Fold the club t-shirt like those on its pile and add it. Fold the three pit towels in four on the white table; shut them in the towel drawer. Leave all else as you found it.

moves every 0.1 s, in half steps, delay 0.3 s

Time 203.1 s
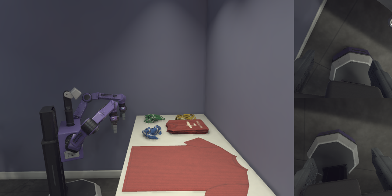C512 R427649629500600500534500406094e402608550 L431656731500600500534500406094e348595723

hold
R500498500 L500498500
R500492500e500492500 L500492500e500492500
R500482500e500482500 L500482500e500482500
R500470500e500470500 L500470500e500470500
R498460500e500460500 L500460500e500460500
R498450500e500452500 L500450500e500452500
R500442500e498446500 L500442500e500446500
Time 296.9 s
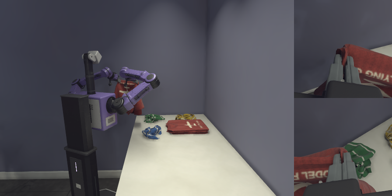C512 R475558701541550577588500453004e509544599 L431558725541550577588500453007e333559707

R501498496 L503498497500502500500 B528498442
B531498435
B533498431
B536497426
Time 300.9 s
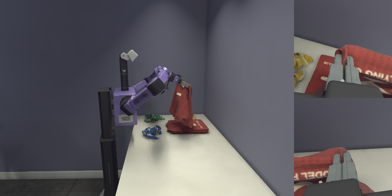C512 R578558621586550510511500401004e513543534 L573558671586550509511500401007e502559741

hold
hold
hold
hold
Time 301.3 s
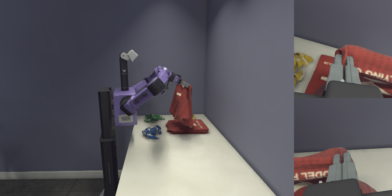C512 R578558621586550510511500401004e513543534 L573558671586550509511500401007e502559741

hold
hold
hold
hold
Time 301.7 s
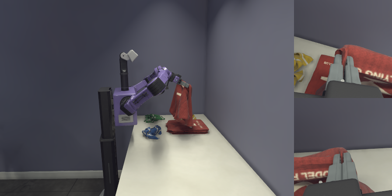C512 R578558621586550510511500401004e513543534 L573558671586550509511500401007e502559741

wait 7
R489502507500502502500 L491502506500500502500
R477504514499502506500 L481504515499502506500
R462506523498504511500 L467506524500504510500
R450508532499506513500 L458508533499504513500
R443508538499506515500 L453510538499506515500
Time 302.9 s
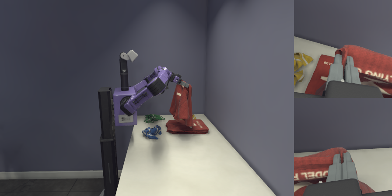C512 R578559621586550510511500401004e513543535 L573558671586550509511500401007e502559741

R441510539499506515500 L452510538499506515500
R443510536499506515500e493468539 L452510538499506515500e463510535
R443512536499506515500e493470541 L451510536499504515500e463512534
R441512537500506516500e491470541 L451512536500504516500
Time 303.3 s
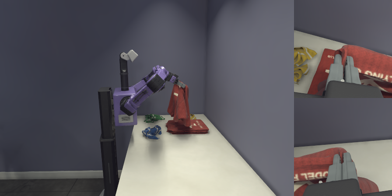C512 R571560626583555507509500400004e512538539 L567560675583556507508501400007e497559746

R441510537500506516500e487468542 L451512536500504516500
R441510537500506516500 L452510538500506516500
R441510537499506515500 L452510538499506515500
R441510537499506515500 L452510538499506515500
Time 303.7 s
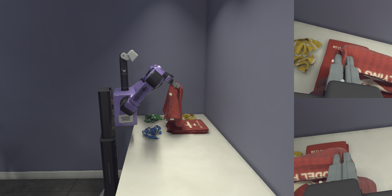C512 R561562632578562505505501400004e510533546 L558562682578562504505501400007e491561752

R443510536499506515500 L451510536500506516500
R441510537500506516500e486476544 L449510537500504516500
R443510536500506516500 L451510536500504516500
R454508530499504513500 L460510530499504513500
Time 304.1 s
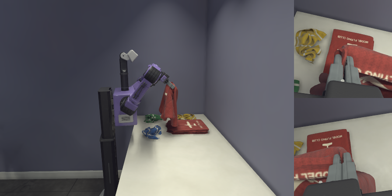C512 R551564638573569502502501400004e507527553 L550563688573569502502500400007e483563757

R464506523498504511500 L471506523500504510500
hold
R491502504
hold
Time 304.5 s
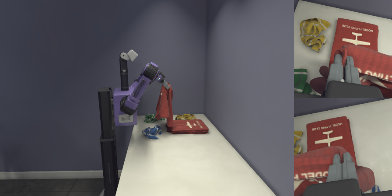C512 R543565643567574500499500400004e505523560 L543565693567574500499500400007e475565761

hold
L500500500
hold
hold
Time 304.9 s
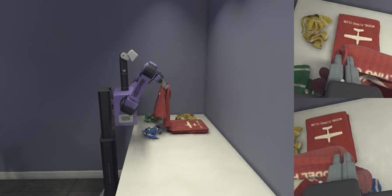C512 R539566646564577498498500400004e504522563 L540566696564577499498500400007e473565762

hold
hold
hold
hold
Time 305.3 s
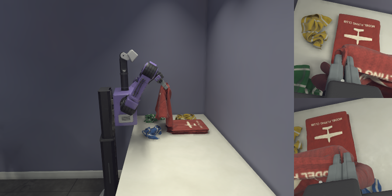C512 R539566646564577498498500400004e504522563 L540566696564577499498500400007e473565762

hold
hold
hold
hold
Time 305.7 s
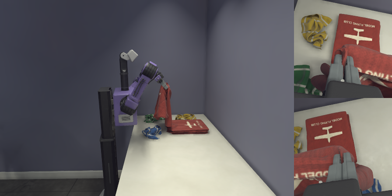C512 R539566646564577498498500400004e504522563 L540566696564577499498500400007e473565762

hold
hold
hold
hold
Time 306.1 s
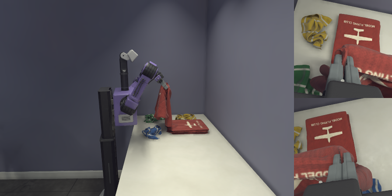C512 R539566646564577498498500400004e504522563 L540566696564577499498500400007e473565762

hold
hold
hold
hold
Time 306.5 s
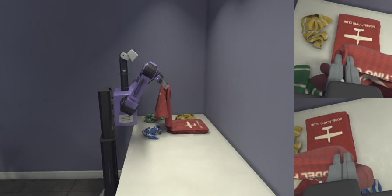C512 R539566646564577498498500400004e504522563 L540566696564577499498500400007e473565762

hold
hold
hold
hold
hold
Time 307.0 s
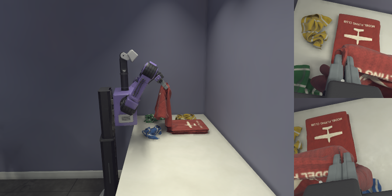C512 R539566646564577498498500400004e504522563 L540566696564577499498500400007e473565762

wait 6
R502514500 L500514500
R504530499 L502532500
R508552500e522516499 L508554500498500500500e494530510
R516566500502498500500 L516566500
R529570499 L529572499
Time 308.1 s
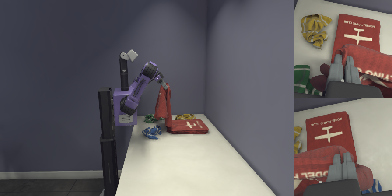C512 R539566646564577498498500400004e504522563 L540566696564577499498500400007e473565762

R543568498 L541568499
R551564498500500500500e540530503 L551564498
R557560499e542534504 L557558499
R560558500e542536504 L561558498
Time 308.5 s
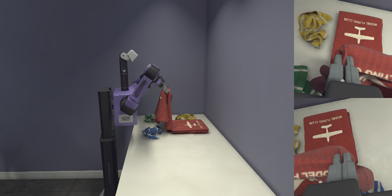C512 R542576646564577499498500400004e508525563 L543576696564577498498500400007e472570763

R562558500e540536503 L561558498
R559558498e538538503 L559558498500500502500
R559558496500500502500e537540501 L557558499
R557558497e535540502 L557558499500500502500
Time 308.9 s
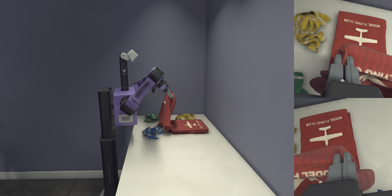C512 R551586646564577499498500400004e515531563 L552586696564577498498500400007e475574763

R559558498501500504500e534542504 L557558499500500502500
R559560498e532542505 L559560498
R559560498499500502500e530542505 L559560498500500502500
R557558499500500502500e530542507 L559558498500500502500
